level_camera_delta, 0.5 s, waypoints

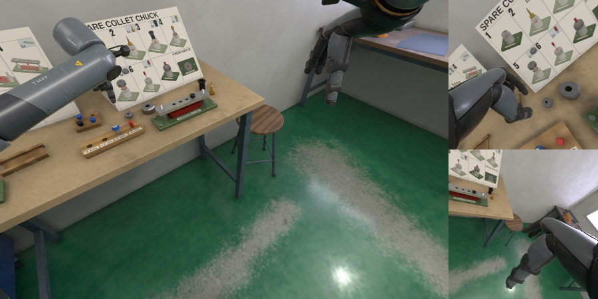R 190 185 357, 0 100 0, 7 0 100, 96, tips 17 -13 122, 29 106 123, 6 107 125, -18 107 121. L -372 343 569, 0 100 2, 61 2 -79, 16, tips 17 -24 124, 26 -69 125, 6 -44 75, -13 -40 66. Base. Camera 454, 0 73 69, 100 0 0

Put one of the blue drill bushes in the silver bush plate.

R500500500500500500500 L403531473500500500500t500500500i500500500m500500500r500500500 B500500500
